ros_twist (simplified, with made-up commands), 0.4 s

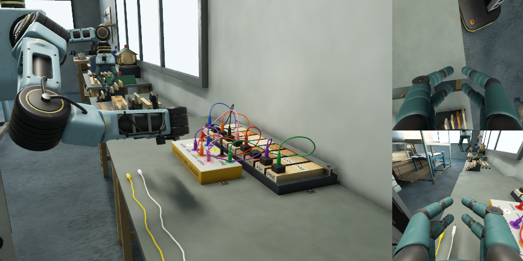R 323 -231 163, 10 95 -29, 99 -10 2, 14, tips 19 -15 131, 19 15 131, -19 15 132, -19 -15 131. L 442 368 228, -4 -8 -100, -91 42 0, 14, tips 19 15 131, 19 -15 131, -19 -15 131, -19 15 131. Base. Camera -104 -1101 419, 56 79 -27, 81 -58 -2

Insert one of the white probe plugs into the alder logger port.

right_twist: {linear: {x: -0.018, y: 0.039, z: -0.037}, angular: {x: 0.05, y: 0.03, z: 0.03}}
right_gripper: {position: 0.014}
right_thumb: {thumb_x: 0.000, thumb_y: 0.000, thumb_z: 0.000}
right_index: {index_x: 0.000, index_y: 0.000, index_z: 0.000}
right_middle: {middle_x: 0.000, middle_y: 0.000, middle_z: 0.000}
right_ring: {ring_x: 0.000, ring_y: 0.000, ring_z: 0.000}
left_twist: {linear: {x: 0.001, y: 0.001, z: -0.001}, angular: {x: 0.00, y: 0.00, z: 0.00}}
left_gripper: {position: 0.013}
left_thumb: {thumb_x: 0.000, thumb_y: 0.000, thumb_z: 0.000}
left_index: {index_x: 0.000, index_y: 0.000, index_z: 0.000}
left_middle: {middle_x: 0.000, middle_y: 0.000, middle_z: 0.000}
left_ring: {ring_x: 0.000, ring_y: 0.000, ring_z: 0.000}
cmd_vel: {linear: {x: 0.000, y: 0.000}, angular: {z: 0.000}}
